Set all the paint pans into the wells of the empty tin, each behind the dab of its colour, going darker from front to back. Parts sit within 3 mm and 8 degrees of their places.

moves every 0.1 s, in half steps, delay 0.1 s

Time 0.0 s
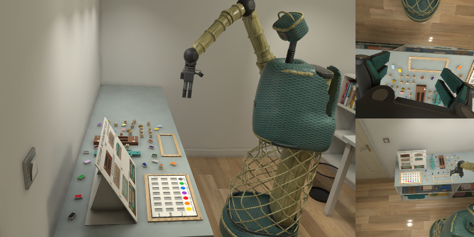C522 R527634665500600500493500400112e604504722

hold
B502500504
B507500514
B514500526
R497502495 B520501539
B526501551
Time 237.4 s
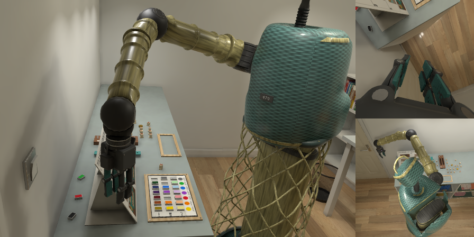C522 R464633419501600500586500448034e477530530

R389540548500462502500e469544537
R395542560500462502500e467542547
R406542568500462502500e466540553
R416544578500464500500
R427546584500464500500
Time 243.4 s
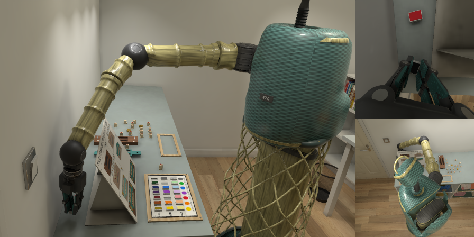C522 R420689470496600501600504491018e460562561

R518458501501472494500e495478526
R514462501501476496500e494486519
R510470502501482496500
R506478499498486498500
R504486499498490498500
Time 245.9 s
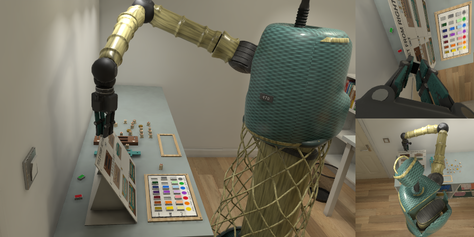C522 R445624500499600501591501459018e463519607

R582526583502534498500e513502574
R585536579504536501500e511506569
R586544575504534501500e509514559
R585556569502534498500e505520548
R582568564502536498500e501526537
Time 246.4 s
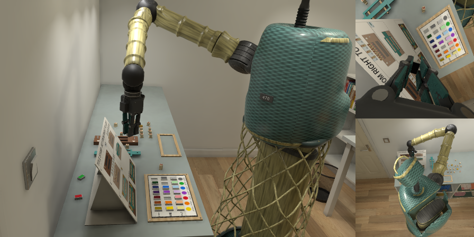C522 R467634523499600503573503432018e466520627

R575580557502536500500e496530520
R570592550502536500500e491536504
R560598540502536500500e485542491
R549604532500534502500e482548478
R536604523500532502500e479552470
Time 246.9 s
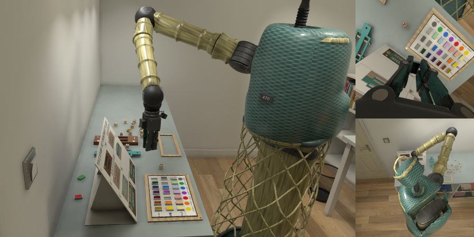C522 R485658536500600504546504411018e464529630

R527600517500530500500e480554464
R519592510500526500500e482552464
R513584507500524502500e485554471
R509570506500520502500e489546473
R504558503500516502500e492540480
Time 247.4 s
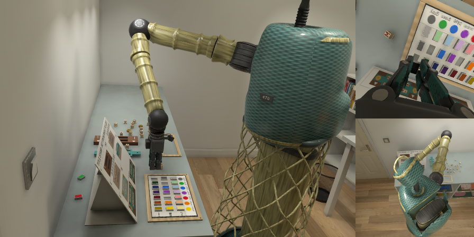C522 R491686540500600505520505402018e458545619

R502544500500510502500
R502534500
R500522498
R502514500
R500508500
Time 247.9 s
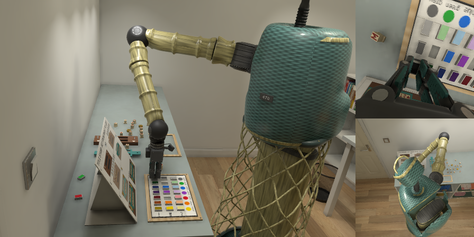C522 R491694540499600505516505401018e457551615

R500504500
hold
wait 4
R502504500
R502508500498500498500
R502510500
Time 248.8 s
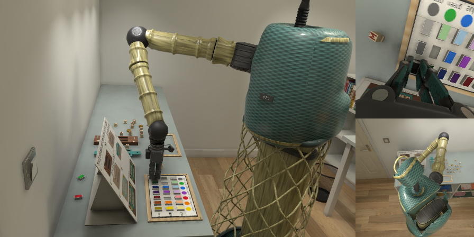C522 R491695541499600505516505401018e457552614

R502510500
R502512498
R500512498
hold
hold
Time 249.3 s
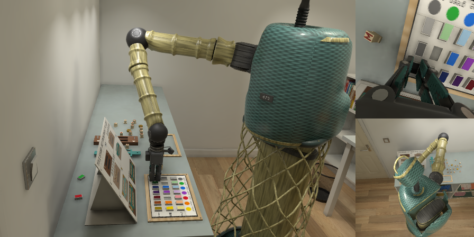C522 R492698541500600505516505401018e457553613

R500508500500500500510
R500508500500500500505
R500506500
hold
hold
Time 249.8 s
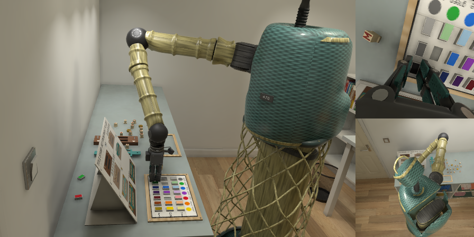C522 R492698540500600504516504401023e457553613

hold
hold
hold
R500498500
R500486500
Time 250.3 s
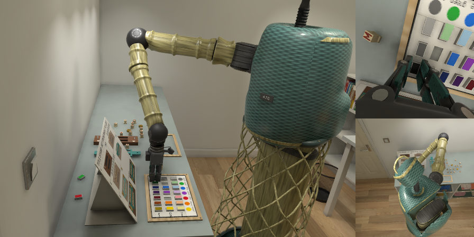C522 R492698540500600504516504401023e457553613

R500468500
R500450500500496500511
R500434498500488500500e508460532
R496420497500478498500e512450535
R491404496500470498500e517438542
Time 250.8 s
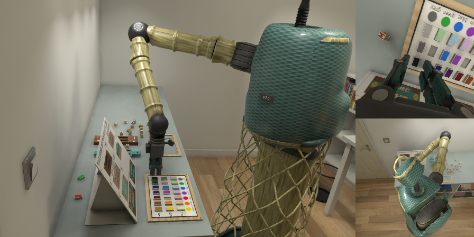C522 R491686540500600504522504403034e458547618

R485392491500468498500e520432544
R476384489500464498500e525434550
R464380485500462498500e526438546
R451382479500462498500e525446541
R440390474500460498500e522454533
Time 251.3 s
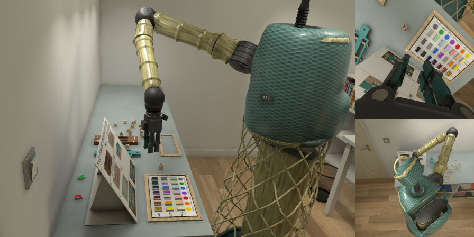C522 R483652537500600503556502417034e466527634

R426400472500460500500e518464522
R414410470500462500500e513470508
R402426467500462498500e505478495
R394440466500462498500e499486484
R388454469500462500500e494492477
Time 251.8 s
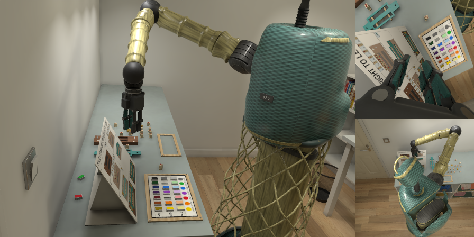C522 R458629529501600502582500443034e468520636

R389468473500464502500e491496472
R390480479500466502500e489504470
R390490488498466500500
R396508503498466502500
R403526516498468502500
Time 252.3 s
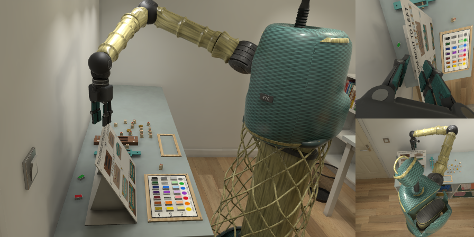C522 R431624524501600501595499470034e466521630

R427554529500468502500e488536498
R451578533500468502500e489546506
R473594534500470502500e489546504
R489598528498470502500e490542500
R496598520497470504500e490542498
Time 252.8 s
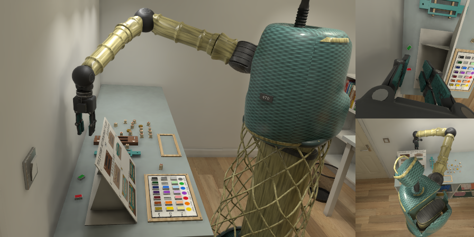C522 R415643531501600501600499500034e463531628

R499596514499474504500e490540490
R502590511500484502500e489534482
R503582507e491534484
R504568503
R502556502
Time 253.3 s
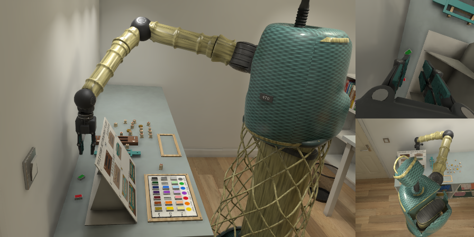C522 R415667535501600500599499516034e460541624

R502542500
R504534501
R502526500500504502500
R500524500500510502500
R498518498500516502500
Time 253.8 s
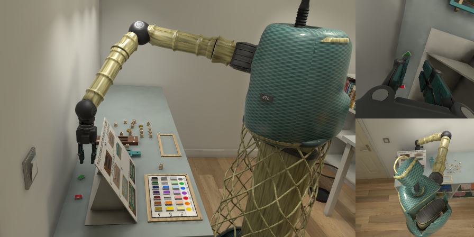C522 R415678535500600500599500514034e459546620

R496514497499520504500e498510498
R492514499499526504500e498512498
R490518500499532504500e498506489
R484522497497538506500
R478524496497542506500
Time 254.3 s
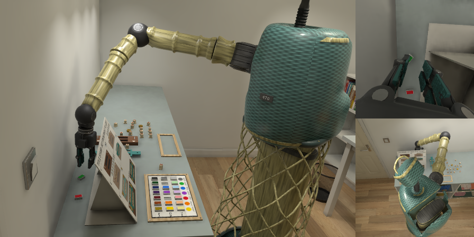C522 R412683534497600500599503489034e458548617

R480522496497540506500
R487522495497536506500
R490520498497532504500
R494514499497526504500e498510491
R498510500499516504500e499506496
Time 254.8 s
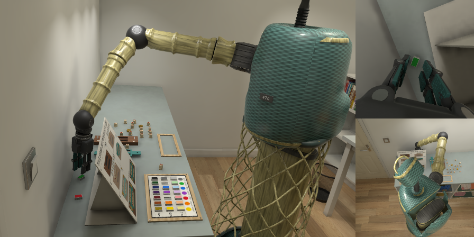C522 R408689534493600499589506456034e457550611

R500506498500510502500
R500504498
hold
R502500500
hold
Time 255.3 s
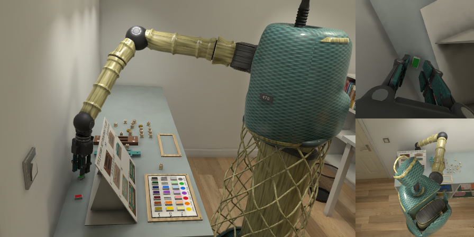C522 R408691533492600499586507450034e457551610

hold
hold
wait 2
R502512500498496502493
R500526500498494502500
R500532500
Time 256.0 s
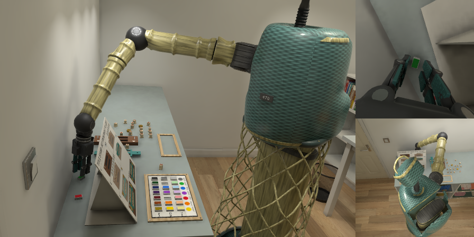C522 R408693534491600498587507451029e457552610

R500528498500498502500
R502520500
R502508500
hold
hold
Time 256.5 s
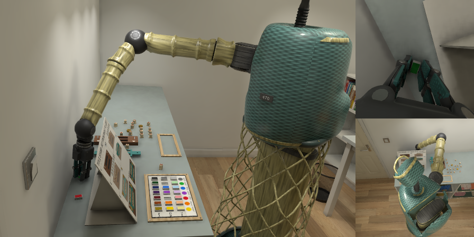C522 R408699534490600497588507453027e456555608

R500498498500500500473
hold
hold
R502500500
hold
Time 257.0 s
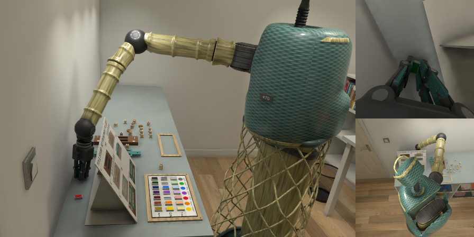C522 R408699534490600497588507453018e456555608

hold
R502496498
R502490498e502500513
R502482500500496500500e501498514
R502476500500488498500
R506470501503478496500
R512464500505468495500
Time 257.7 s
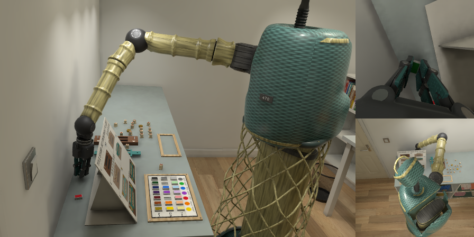C522 R408695534491600497591507458018e456554610

R518460501505460495500
R524458502505458495500
R524458502503458494500e505484527
R520462502503462493500e505492527
R514470503503468494500
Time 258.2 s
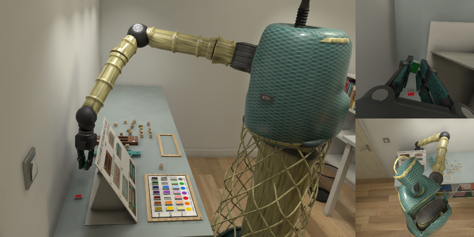C522 R413684535497600499600503495018e458549616

R510476502503476496500
R506480499501482496500
R504484499500486498500
R502486498
R502482498500498500500
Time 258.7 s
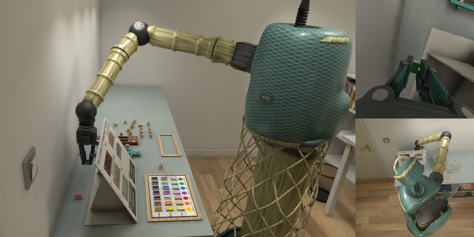C522 R415678535500600500599500514018e458547620

R500472500
R500462500
R502450498e506482520
R503436496e508478522
R503422496502502498500e510472522
